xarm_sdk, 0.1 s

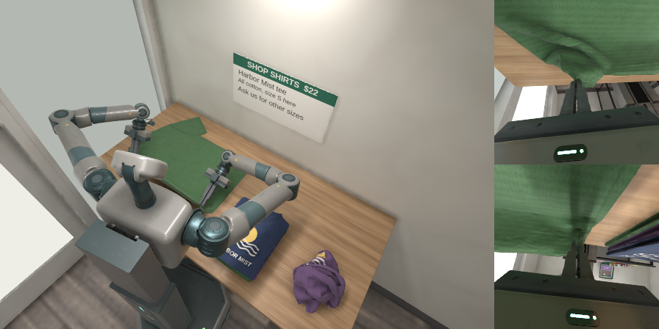R 324 -22 79, -84 16 -52, -18 -98 0, 5. L 375 420 133, -59 0 -81, -1 -100 0, 4. Base. Camera -283 -489 1319, 58 23 -78, 42 -91 4
right.set_servo_cartesian([324.5, -22.5, 78.7, -179.9, 58.9, -10.4])
right.set_gripper_position(32)
left.set_servo_cartesian([374.6, 419.8, 132.6, 179.9, 36.3, -0.5])
left.set_gripper_position(24)
base.move(0.0, 0.0, 0.0)

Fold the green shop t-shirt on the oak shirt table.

right.set_servo_cartesian([343.4, -26.5, 80.3, -179.9, 62.6, -10.3])
right.set_gripper_position(41)
left.set_servo_cartesian([404.7, 414.7, 134.0, 180.2, 38.9, -0.3])
left.set_gripper_position(0)
base.move(0.2, 0.0, 0.0)
